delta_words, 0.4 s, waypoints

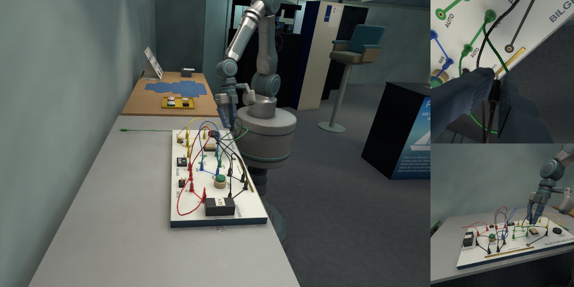R 105 448 1095, 17 94 -29, 86 0 51, 12. Base. Camera 629, 3 44 90, 100 -7 0

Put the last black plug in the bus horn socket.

R right 24 down 93 near 7 tipnear 3 cw 3 tipright 5 close 3 B500500500
